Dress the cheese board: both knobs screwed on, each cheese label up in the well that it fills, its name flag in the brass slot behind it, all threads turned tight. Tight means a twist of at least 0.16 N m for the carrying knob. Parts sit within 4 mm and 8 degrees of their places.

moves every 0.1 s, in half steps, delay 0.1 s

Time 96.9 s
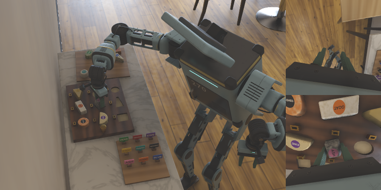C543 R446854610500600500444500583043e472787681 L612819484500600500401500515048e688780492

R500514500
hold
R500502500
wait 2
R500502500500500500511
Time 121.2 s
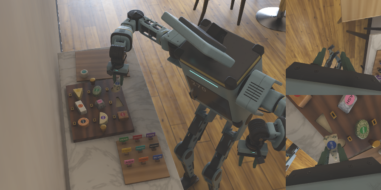C543 R470839633500600500401500512026e490782707 L612819484500600500401500515048e688780492

R502528439500454500500
R502522468498476499500
hold
R500500500500500500500
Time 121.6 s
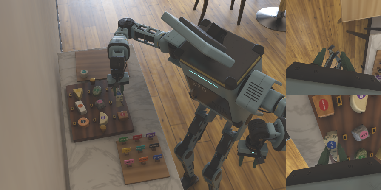C543 R471843619500600500403500476026e480787695 L612819484500600500401500515048e688780492

hold
R500500500
hold
hold
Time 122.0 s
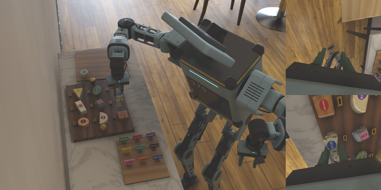C543 R471843619500600500403500476026e480787695 L612819484500600500401500515048e688780492

hold
R501498503
hold
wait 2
R496520499500498500500
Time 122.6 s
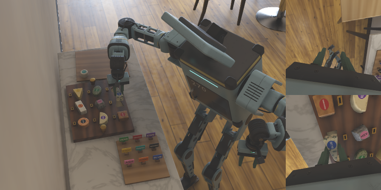C543 R471843619500600500403500476026e480786695 L612819484500600500401500515048e688780492

R497540497
R499544497500498500500
R498536499
R498526499
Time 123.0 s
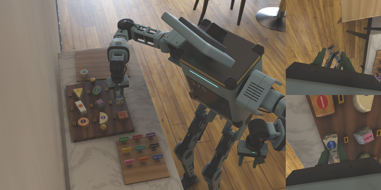C543 R470851619500600500403500475026e479788694 L612819484500600500401500515048e688780492

R500522500
R500518500
R500514500
hold
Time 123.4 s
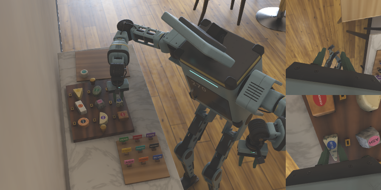C543 R470855619500600500403500475026e479789694 L612819484500600500401500515048e688780492

hold
R500502500500500500511
hold
hold
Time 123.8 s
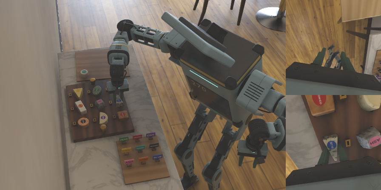C543 R470855619500600500403500475027e479789694 L613819484500600500401500515048e688780492

hold
R500492500
R500456500
R495420507500504500506
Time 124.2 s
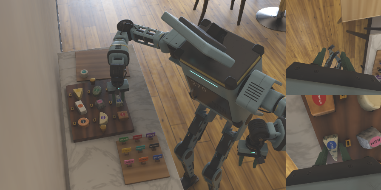C543 R470855619500600500403500475037e479789694 L612819484500600500401500515048e688780492

R462432543500528500500
R426466580500554500511
R407490601500566500500
R407498601500568500506e537486542
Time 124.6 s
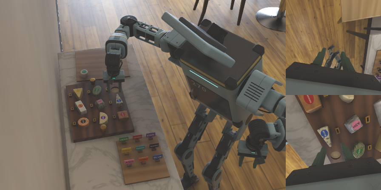C543 R462843627500600500400500495049e484785701 L613819484500600500401500515048e688780492

R408500597500568500500e528494532
R409500595500566500504e521496523
R408498597500566500500e512498513
R410502598502566501500
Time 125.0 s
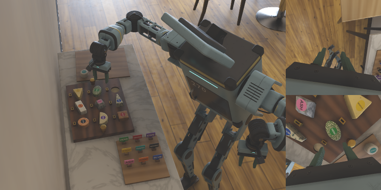C543 R443842649500600500410501543059e491782708 L613819484500600500401500515048e688781492

R408502597502566501500
R410502594501564503500
R426506579501554503500
R444510560502542501500
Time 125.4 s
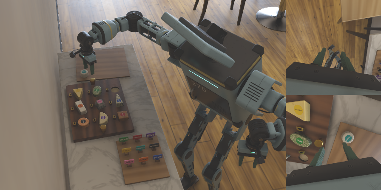C543 R423842670501600500441501581059e490783707 L612819484500600500401500515048e688780492

R468508533502524501500
R488504508
hold
hold
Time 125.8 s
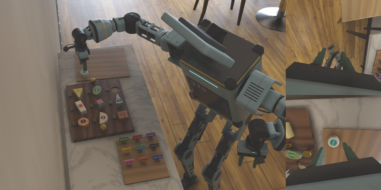C543 R416844679500600500459500591059e488784705 L612819484500600500401500515048e688780492

hold
hold
hold
R498502499
hold
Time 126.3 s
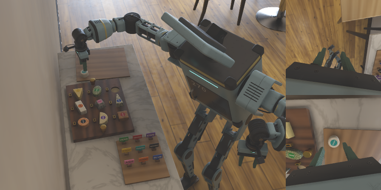C543 R416844678500600500458500591059e488784705 L612819484500600500401500515048e688780492

hold
hold
R502512501
R501524503
R501530503
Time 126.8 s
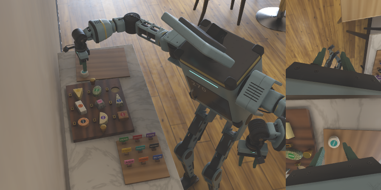C543 R416845678500600500458500591059e487784705 L612819484500600500401500515048e688780492

R499532502
R500534500
R500534500
R500530500
